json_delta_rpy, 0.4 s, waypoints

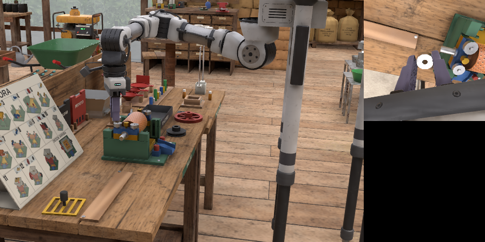R 637 282 981, 0 1 -100, 47 -88 0, 25. Base. Camera 191 1586 1399, 17 -94 -30, -98 -19 2

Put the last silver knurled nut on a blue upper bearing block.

{"arm": {"position": {"x": 15.8, "y": -141.3, "z": 5.9}, "rotation": {"roll": -0.3, "pitch": 0.2, "yaw": 6.6}, "grip": 0.00}, "base": {"forward": 0.2, "left": 0.2, "turn_left": 0.0}}
